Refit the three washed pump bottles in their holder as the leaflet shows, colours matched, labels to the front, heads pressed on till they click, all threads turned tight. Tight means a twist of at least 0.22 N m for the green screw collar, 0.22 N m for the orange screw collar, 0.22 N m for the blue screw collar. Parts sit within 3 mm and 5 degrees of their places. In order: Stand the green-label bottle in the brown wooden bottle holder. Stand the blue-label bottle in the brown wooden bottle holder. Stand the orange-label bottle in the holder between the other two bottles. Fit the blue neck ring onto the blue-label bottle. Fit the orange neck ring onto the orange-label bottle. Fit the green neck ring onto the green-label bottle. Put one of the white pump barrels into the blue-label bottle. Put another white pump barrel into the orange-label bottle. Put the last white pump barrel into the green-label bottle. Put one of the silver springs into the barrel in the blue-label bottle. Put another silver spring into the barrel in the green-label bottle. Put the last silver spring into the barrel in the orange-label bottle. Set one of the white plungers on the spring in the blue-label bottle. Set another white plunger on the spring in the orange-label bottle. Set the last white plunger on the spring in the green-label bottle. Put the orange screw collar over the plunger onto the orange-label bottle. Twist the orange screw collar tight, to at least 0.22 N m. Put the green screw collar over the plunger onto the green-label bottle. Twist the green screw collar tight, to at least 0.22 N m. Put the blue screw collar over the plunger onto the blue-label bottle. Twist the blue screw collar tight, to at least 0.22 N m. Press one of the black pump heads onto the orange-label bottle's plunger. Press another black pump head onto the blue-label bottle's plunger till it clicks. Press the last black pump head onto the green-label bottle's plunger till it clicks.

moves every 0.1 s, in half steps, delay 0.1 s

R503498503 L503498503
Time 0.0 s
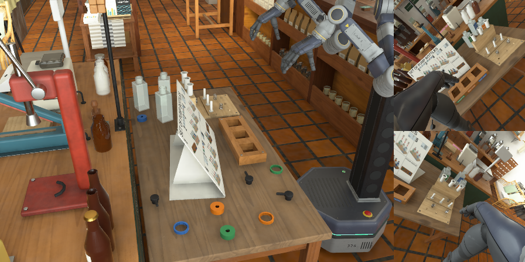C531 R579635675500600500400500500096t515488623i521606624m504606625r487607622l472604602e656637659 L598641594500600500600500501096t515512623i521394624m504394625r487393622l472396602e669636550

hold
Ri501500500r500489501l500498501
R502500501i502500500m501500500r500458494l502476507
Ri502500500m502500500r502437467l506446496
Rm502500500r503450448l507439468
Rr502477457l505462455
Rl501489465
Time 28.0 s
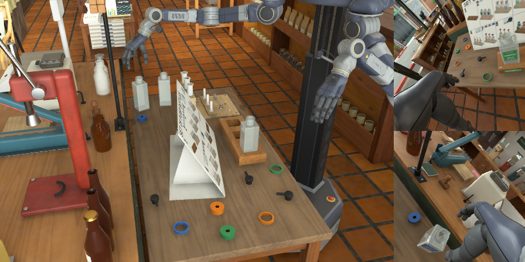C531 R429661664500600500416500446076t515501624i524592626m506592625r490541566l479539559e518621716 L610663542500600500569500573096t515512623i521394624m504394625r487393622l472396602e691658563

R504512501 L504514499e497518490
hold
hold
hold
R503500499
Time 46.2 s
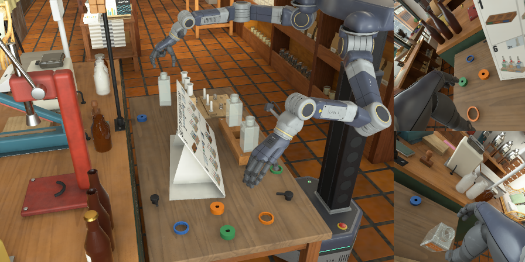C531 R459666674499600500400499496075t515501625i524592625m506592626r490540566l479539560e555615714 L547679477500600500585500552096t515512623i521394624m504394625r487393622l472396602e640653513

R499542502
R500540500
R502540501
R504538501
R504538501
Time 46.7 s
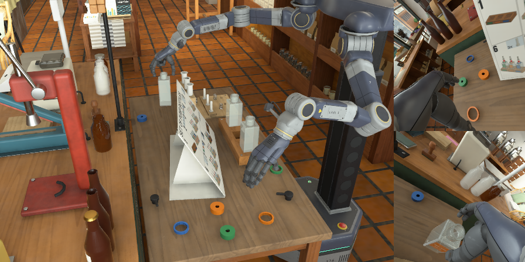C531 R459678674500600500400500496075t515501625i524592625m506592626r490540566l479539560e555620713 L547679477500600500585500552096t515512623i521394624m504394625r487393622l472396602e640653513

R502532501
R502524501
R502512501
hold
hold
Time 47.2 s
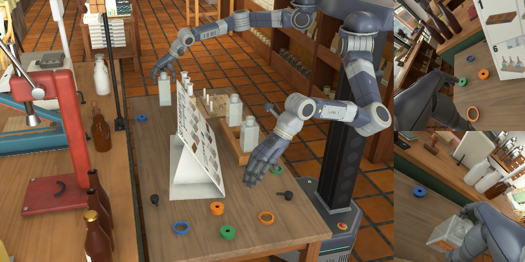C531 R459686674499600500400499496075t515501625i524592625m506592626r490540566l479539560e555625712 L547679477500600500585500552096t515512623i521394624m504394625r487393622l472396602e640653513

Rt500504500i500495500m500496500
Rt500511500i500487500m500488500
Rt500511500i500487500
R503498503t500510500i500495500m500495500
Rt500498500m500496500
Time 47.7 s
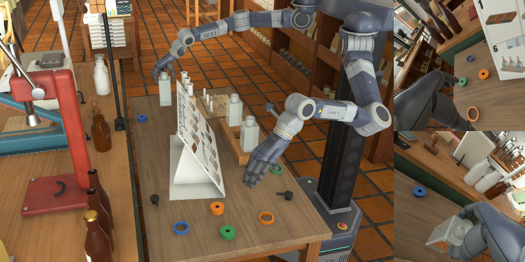C531 R459686674499600500400499496057t515510625i524581625m506582626r490540566l479539560e555625712 L547679477500600500585500552096t515512623i521394624m504394625r487393622l472396602e640653513

Rt500503500i499498500m500498499
Rt501508500i499494500m500495499r500500497l501501498
Rt501514499i499493500m500495499
Rm500495499r500500497l501500497
R502500501t500513498i500493499m500493498r500500497l500500498
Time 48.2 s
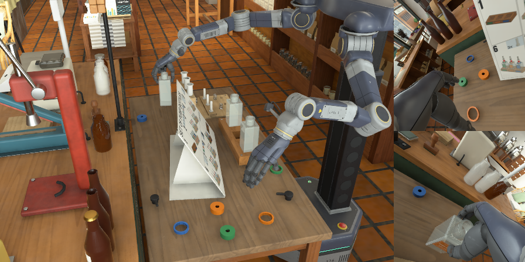C531 R459685674499600500400499496054t515511625i523580626m506580625r490540564l479540558e555625712 L547679477500600500585500552096t515512623i521394624m504394625r487393622l472396602e640653513

R502496501i500492499m500493499l500500498
R502480501r500500497l500500498
R502458501r500500497l501501498
R502432501498498499500e499462504
R504412501t501514499r500501497l500501498
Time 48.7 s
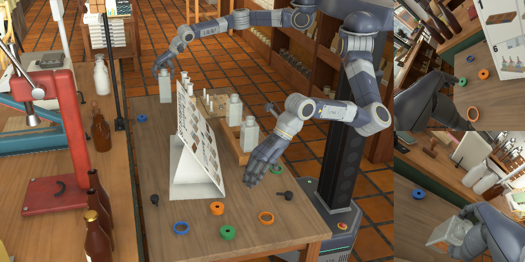C531 R459680674500600500400500496053t515511624i524579625m506580625r490540559l479540554e555623712 L547679477500600500585500552096t515512623i521394624m504394625r487393622l472396602e640653513

R504390501500498500500
R507380498500496500500
R519382490r499501499l500501498e504442501
R535394479500498500500e505442504
R558416463500496500500e515452516
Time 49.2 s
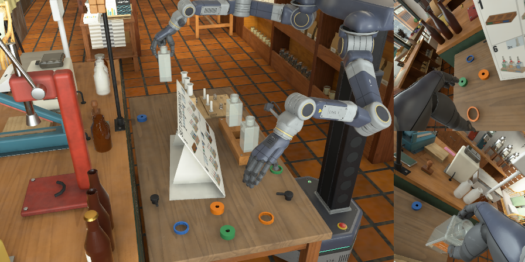C531 R461649672500600500400500493053t515511624i524579625m506580625r490542557l478541552e555608714 L547679477500600500585500552096t515512623i521394624m504394625r487393622l472396602e640653513

R578442449r500502499e517460519
R593468438500498500500
R602488430500498500500
R604496425501496498500
R601496421e493506491
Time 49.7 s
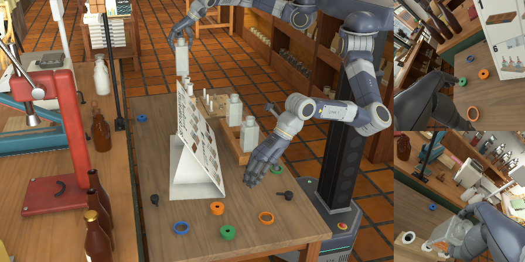C531 R485638656499600500400499490053t515511624i524579625m506580625r490543556l478542551e561598720 L547679477500600500585500552096t515512623i521394624m504394625r487393622l472396602e640653513

R598496416499498497500e485504477
R593498412498498499500e482490466
R590496409498496499500e478480449
R587496406e473484439
R584496403501496498500e471482421
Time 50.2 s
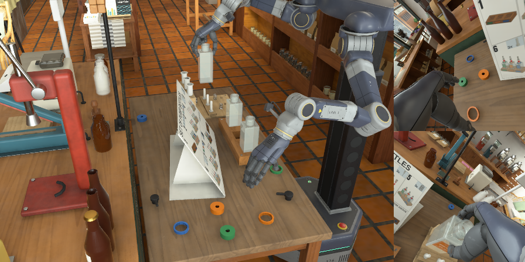C531 R510637632499600500401499488053t515511624i524579625m506580625r490543556l478542551e557595714 L547679477500600500585500552096t515512623i521394624m504394625r487393622l472396602e640653513

R580496401e472484411
R575496399500498500500e478482403
R571496396498496499500e484484397
R568498395
R563506397500498500500
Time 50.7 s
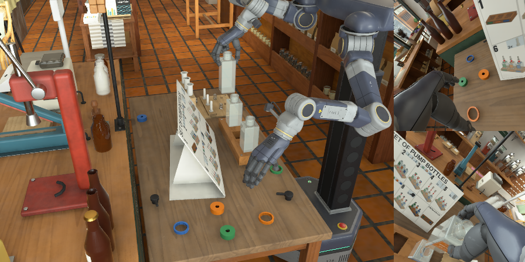C531 R531637603500600500401500485053t515511624i524579625m506580625r490543556l478542551e551590689 L547679477500600500585500552096t515512623i521394624m504394625r487393622l472396602e640653513

R555526407500496500500e501512396
R544550425e503520420
R531578449498496499500e499538442
R519600471e494554464
R510606491t502514499e492558480
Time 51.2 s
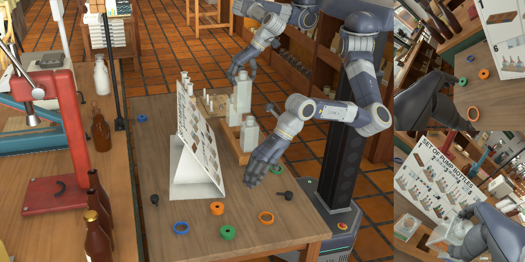C531 R543648582500600500402500482053t515511624i524579625m506580625r490543556l478542551e551595664 L547679477500600500585500552096t515512623i521394624m504394625r487393622l472396602e640653513

R504600499499496502500e495548492
R503580503
R503556503
R501526503
R501506503
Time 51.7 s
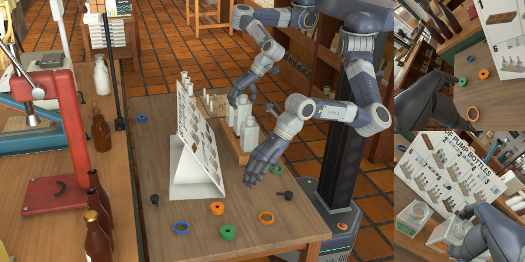C531 R544672580499600500402499480053t516511624i524579625m506580625r490543556l478542551e549607661 L547679477500600500585500552096t515512623i521394624m504394625r487393622l472396602e640653513

hold
hold
hold
R499500504
R499502504
R499504504
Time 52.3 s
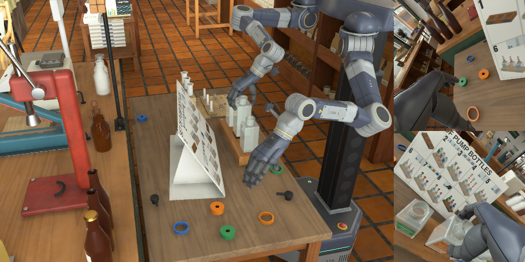C531 R543674581499600500402499480053t516511624i524579625m506580625r490543556l478542551e549608661 L547679477500600500585500552096t515512623i521394624m504394625r487393622l472396602e640653513

R501504503
R501506503
R501508503
R501508503
R501508503
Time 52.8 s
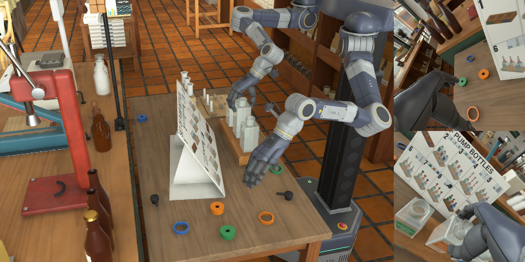C531 R543676581499600500402499480053t516511624i524579625m506580625r490543556l478542551e549609661 L547679477500600500585500552096t515512623i521394624m504394625r487393622l472396602e640653513

R503508503
R503508503
R501508503
R501510503t500514499e501498496
R502510501e501498498
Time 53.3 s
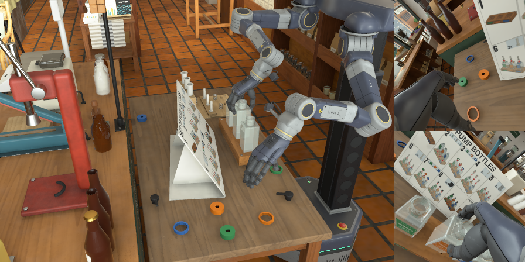C531 R543679581499600500402499480053t516511624i524579625m506580625r490543556l478542551e549611661 L547679477500600500585500552096t515512623i521394624m504394625r487393622l472396602e640653513

R502508501
R501508503
R503508503
R503508503
R501508503
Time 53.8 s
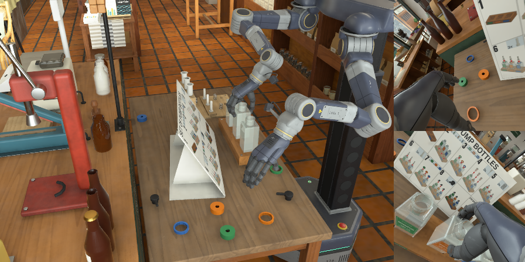C531 R543681581499600500402499480053t515511624i524579625m506580625r490543556l478542551e549612660 L547679477500600500585500552096t515512623i521394624m504394625r487393622l472396602e640654513

R501508503
R501508503
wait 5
R501500503
hold
hold
hold
Li501500500r500508501l500501501
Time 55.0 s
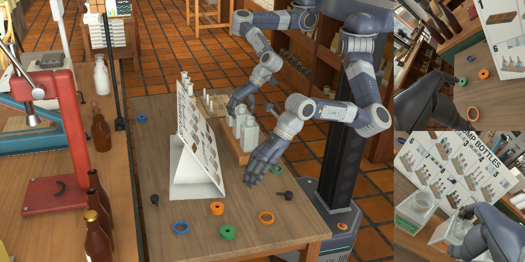C531 R543684581499600500402499480053t515511624i524579625m506580625r490543556l478542551e549613660 L547679477500600500585500552096t515512623i521394624m504394625r487393622l472396602e640654513

Li502500500m501500500r500538496l502520507
Li502500500m502500500r502563471l505552498
Lr502553450l507562471
Lr502526452l505541452
Lr501504473
